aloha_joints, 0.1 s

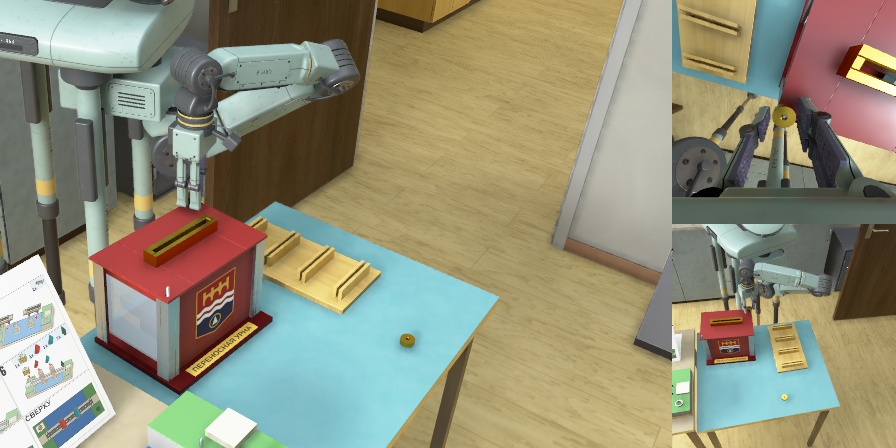R joints -23 116 43 137 39 98 -121, 320 -191 976, 0 0 -100, -13 -99 0, 35. Torso joints 549. Base. Camera 675 -1481 1795, -5 84 -54, 99 13 11
[-0.395, 2.017, 0.758, 2.386, 0.677, 1.704, -2.117, 0.29, 0.549, 0.000, 0.000, 0.000]

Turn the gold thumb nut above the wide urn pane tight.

[-0.418, 2.038, 0.758, 2.386, 0.668, 1.687, -2.505, 0.29, 0.548, 0.000, 0.000, 0.000]
